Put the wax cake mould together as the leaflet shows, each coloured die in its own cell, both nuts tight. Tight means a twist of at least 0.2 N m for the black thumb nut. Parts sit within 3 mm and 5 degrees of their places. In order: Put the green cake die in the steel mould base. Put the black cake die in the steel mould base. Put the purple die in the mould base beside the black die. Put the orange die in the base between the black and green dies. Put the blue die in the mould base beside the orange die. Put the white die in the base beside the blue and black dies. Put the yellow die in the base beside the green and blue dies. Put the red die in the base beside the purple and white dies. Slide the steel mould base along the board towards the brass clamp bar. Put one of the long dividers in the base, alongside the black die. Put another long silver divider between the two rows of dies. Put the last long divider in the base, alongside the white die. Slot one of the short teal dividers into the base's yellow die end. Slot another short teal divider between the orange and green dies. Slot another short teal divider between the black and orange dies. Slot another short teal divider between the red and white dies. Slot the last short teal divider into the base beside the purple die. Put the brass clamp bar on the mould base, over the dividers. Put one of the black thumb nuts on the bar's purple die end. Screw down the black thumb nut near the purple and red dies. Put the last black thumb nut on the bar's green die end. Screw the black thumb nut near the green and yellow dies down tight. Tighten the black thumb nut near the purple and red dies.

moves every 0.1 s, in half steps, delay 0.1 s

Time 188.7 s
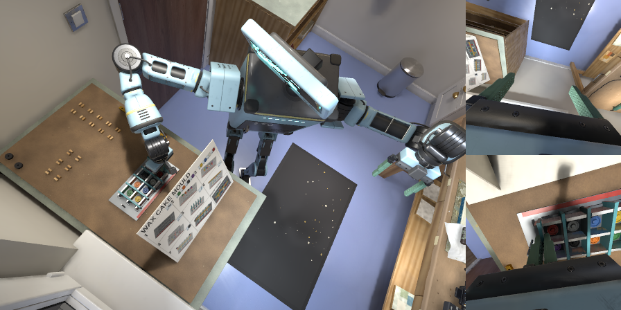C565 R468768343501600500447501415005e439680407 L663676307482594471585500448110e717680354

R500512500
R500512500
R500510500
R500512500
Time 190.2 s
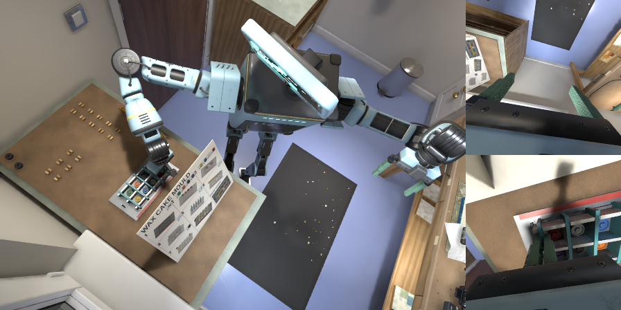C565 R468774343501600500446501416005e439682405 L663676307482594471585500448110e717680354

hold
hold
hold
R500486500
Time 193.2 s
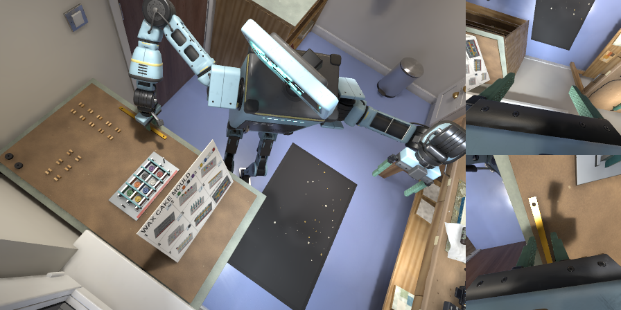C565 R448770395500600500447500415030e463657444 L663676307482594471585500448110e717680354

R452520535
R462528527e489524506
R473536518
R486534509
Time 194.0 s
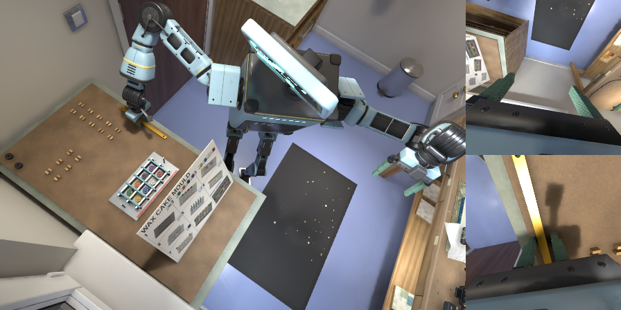C565 R437781404500600499447499415030e459664445 L663677307482594471585500448110e717680354

R500500500500500500470
hold
hold
hold
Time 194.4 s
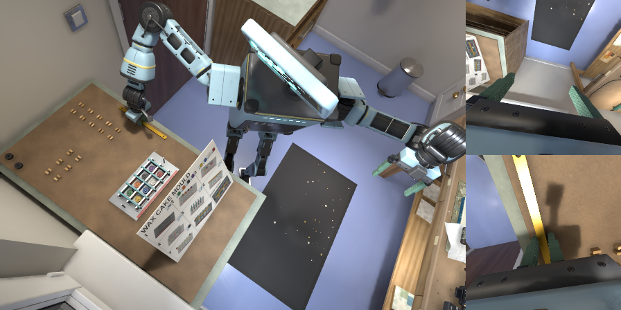C565 R437781404500600499447499415016e459664445 L663676307482594471585500448110e717680354

hold
hold
R500474497500498500500
R501444493500496500500
R503420481500490500500e538464518
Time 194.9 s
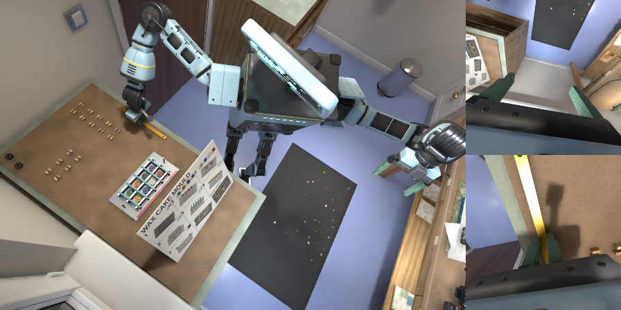C565 R437779404500600499448500415016e460663445 L663676307482594471585500448110e717680354

R510410466500480500500e535468515
R512424451500470500500
R511448440500466500500
R511472434500464500500
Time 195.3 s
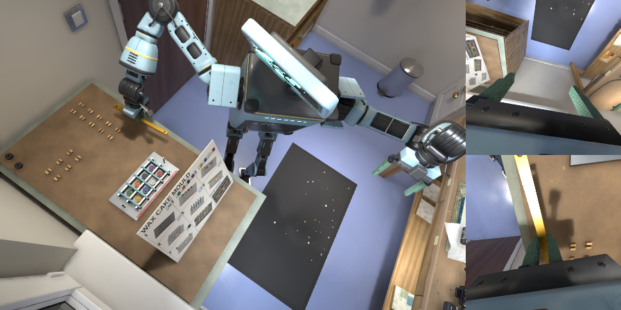C565 R438762397500600500461500408016e467655448 L663676307482594471585500448110e717680354

R511484434500462500500
R512492436500462500500
R512496436500464500500
R512498436500464500500e464524468
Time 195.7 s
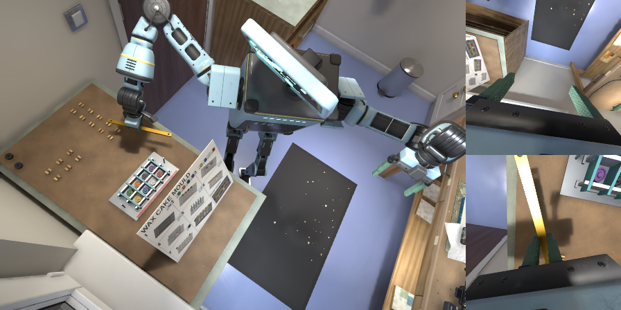C565 R441758382500600500488500401016e461656441 L663676307482594471585500448110e717680354

R512498436499464501500
R512498436499464501500
R511498437500462500500
R512498436500462500500
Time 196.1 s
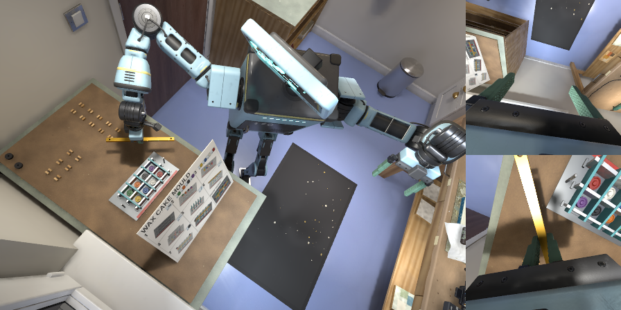C565 R443758368500600500516500401016e453661433 L663676307482594471585500448110e717680354

R512498436500464500500
R512498436500464500500
R512498436500464500500
R511498437500464500500
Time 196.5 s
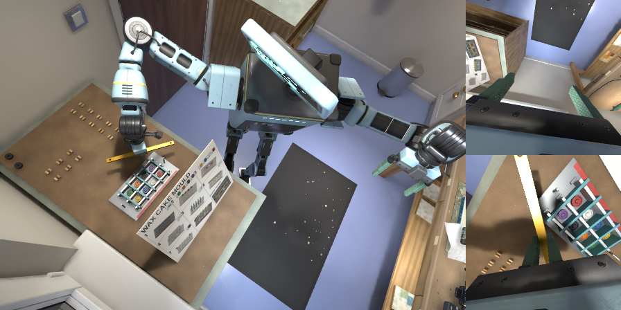C565 R446758354500600500543500410016e446668423 L663676307482594471585500448110e717680354

R512498436499464499500e475546456
R512500436499464499500
R512500436499464501500
R512504438499464501500
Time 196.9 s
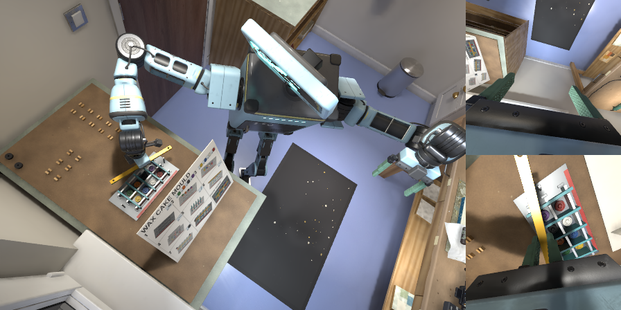C565 R448758340501600500566500425016e441677413 L663676307482594471585500448110e717680354

R511506443500466500500
R509512457500474500500
R506514473500484500500
R502508489
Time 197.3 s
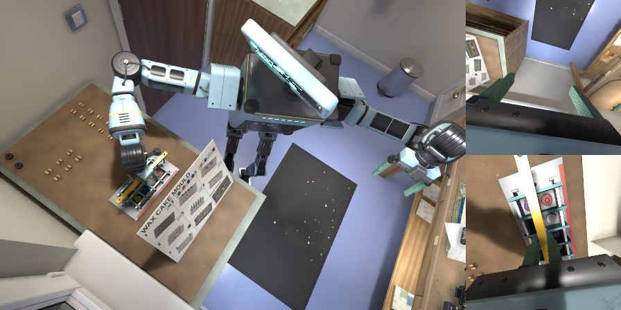C565 R451760328500600500583500444016e438687402 L663676307482594471585500448110e717680354

R501500496500498500500
hold
hold
hold
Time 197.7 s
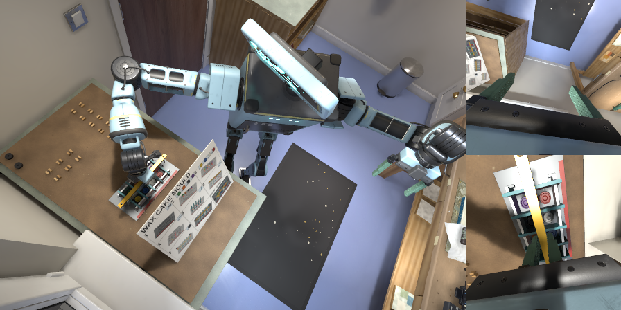C565 R451761326500600500585500447016e438689400 L663676307482594471585500448110e717680354

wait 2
R499500501
R497504503
R496506504
R499508501
R500508500
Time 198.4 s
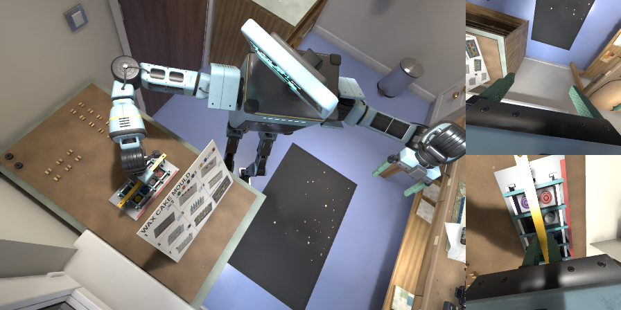C565 R450762327500600500584500446016e438688401 L663676307482594471585500448110e717680354

R500510500
R500508500
R500504500499500501500
hold
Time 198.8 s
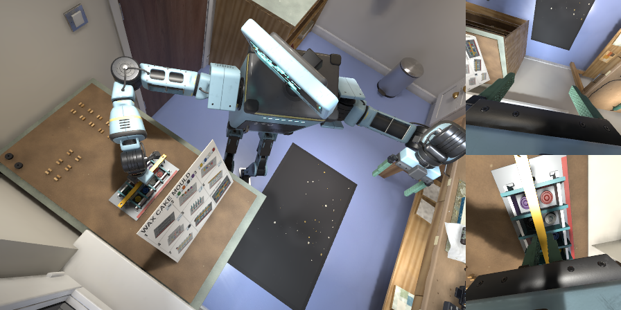C565 R450765327500600500584500446016e438689400 L663676307482594471585500448110e717680354

hold
hold
R500500500
R500504500
R500508500
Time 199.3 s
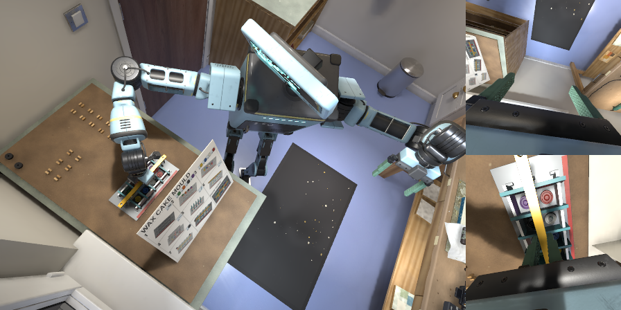C565 R450765327500600500584500446016e438689400 L663676307482594471585500448110e717680354

R500510500
R501510501
R501510501
R500508500
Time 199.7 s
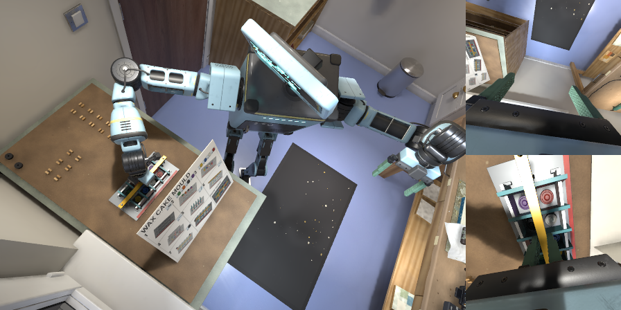C565 R450768327500600500584500446016e437690400 L663676307482594471585500448110e717680354

R500506500
R500504500
hold
hold
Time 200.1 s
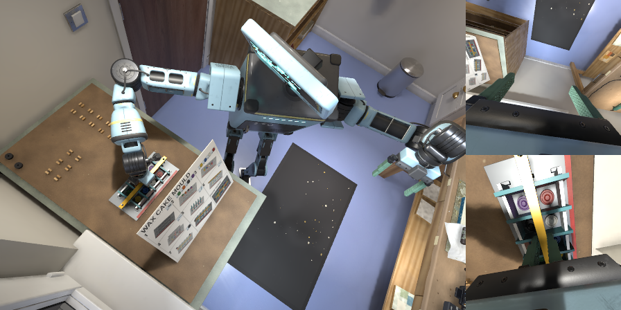C565 R450770327500600500584500446016e437690399 L663676307482594471585500448110e717680354

R500500500500500500510
hold
hold
hold
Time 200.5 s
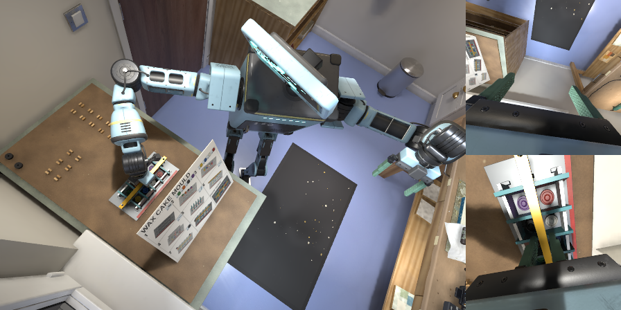C565 R450770327500600500584500446026e437690399 L663676307482594471585500448110e717680354

hold
R500490500
R500476500
R500470500
R501474501
